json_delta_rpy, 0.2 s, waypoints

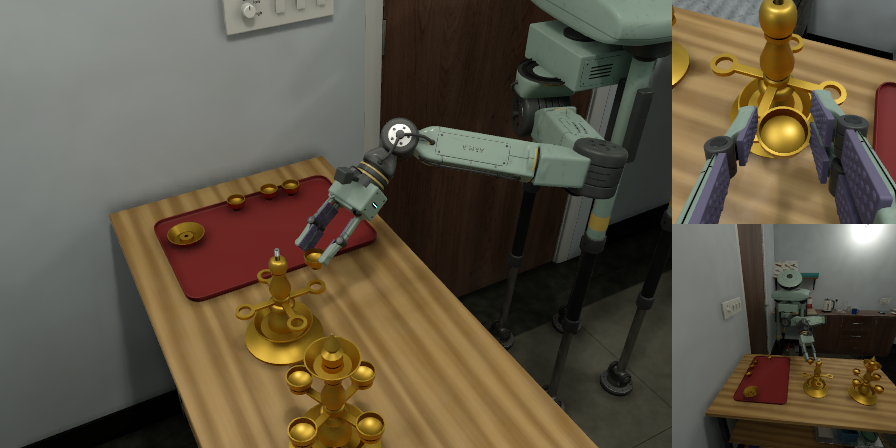R 852 279 153, 75 32 -58, 42 -90 5, 40. Base. Camera 1104 1181 915, -24 -76 -60, -95 32 -2

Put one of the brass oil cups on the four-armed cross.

{"arm": {"position": {"x": 8.0, "y": 28.9, "z": -2.8}, "rotation": {"roll": 0.2, "pitch": -0.3, "yaw": 0.8}, "grip": 0.23}, "base": {"forward": -0.3, "left": 0.3, "turn_left": 0.0}}
